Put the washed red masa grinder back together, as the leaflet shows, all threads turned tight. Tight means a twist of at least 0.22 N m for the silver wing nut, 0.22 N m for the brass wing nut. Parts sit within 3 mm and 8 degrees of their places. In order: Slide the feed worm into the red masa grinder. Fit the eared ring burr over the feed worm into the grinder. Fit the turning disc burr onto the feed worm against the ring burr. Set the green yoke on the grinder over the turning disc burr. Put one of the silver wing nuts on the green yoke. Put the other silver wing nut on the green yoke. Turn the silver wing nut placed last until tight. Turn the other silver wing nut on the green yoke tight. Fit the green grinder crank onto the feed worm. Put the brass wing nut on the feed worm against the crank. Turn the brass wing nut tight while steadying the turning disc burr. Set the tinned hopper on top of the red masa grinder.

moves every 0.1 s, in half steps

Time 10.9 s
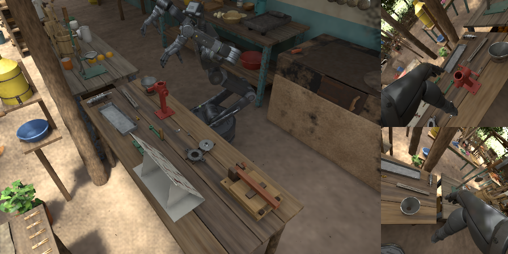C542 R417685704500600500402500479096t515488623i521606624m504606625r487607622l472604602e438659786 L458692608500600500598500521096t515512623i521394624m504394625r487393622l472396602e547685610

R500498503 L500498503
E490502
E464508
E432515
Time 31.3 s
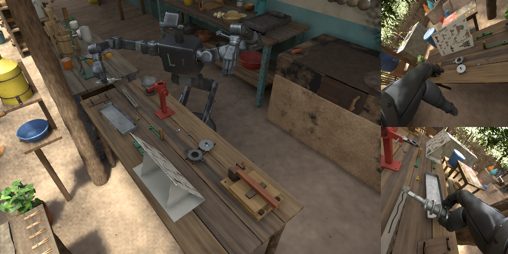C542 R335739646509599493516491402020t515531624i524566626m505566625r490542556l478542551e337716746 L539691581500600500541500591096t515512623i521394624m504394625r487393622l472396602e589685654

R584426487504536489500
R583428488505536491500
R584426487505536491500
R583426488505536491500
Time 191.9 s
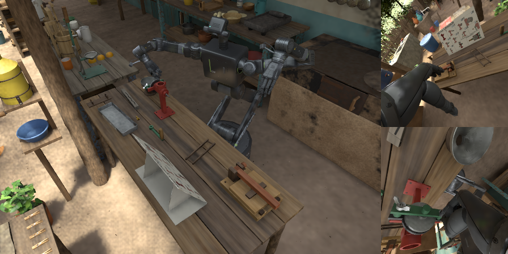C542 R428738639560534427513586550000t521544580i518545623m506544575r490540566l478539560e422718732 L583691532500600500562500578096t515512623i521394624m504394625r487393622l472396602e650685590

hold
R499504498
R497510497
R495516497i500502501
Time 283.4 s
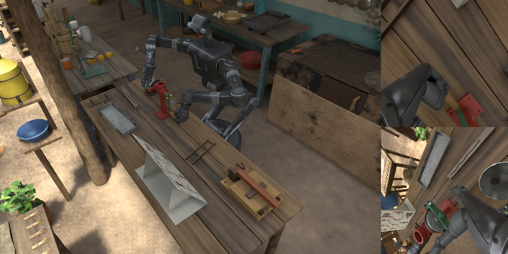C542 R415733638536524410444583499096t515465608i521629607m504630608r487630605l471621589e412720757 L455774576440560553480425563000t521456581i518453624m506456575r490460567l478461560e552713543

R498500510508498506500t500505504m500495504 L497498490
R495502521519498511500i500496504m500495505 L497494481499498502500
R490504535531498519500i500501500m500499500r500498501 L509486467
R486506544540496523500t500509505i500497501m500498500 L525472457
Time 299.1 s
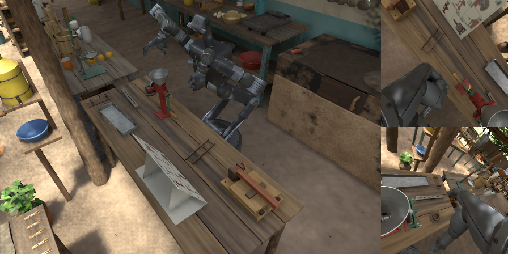C542 R428697643498600499401498514096t515473614i521621615m504621616r487621612l471618591e431653716 L483708569440560552480425563000t521456581i518453624m506456575r490460567l478461560e574698549

hold
hold
hold
hold
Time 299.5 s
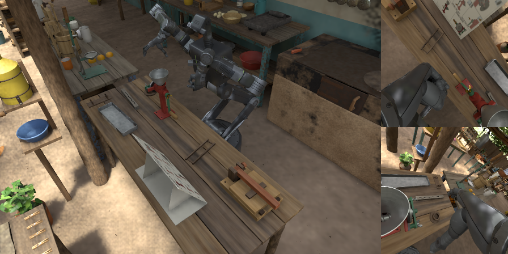C542 R428697643498600499401498514096t515473614i521621615m504621616r487621612l471618591e431653716 L483708569440560552480425563000t521456581i518453624m506456575r490460567l478461560e574698549

done
